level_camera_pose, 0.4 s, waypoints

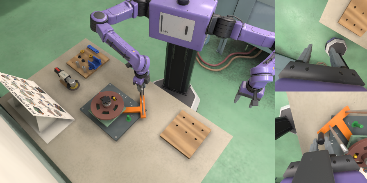R -20 1033 737, 0 100 0, -50 0 -87, 24. L 468 944 574, 0 100 0, -91 0 42, 59. Base. Camera 1965, -3 82 57, 100 4 0
R495758434500600500450500413024 L617736393500600500409500542059 B500500500

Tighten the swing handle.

R495758434500600500413500451000 L617736394500600500409500542059
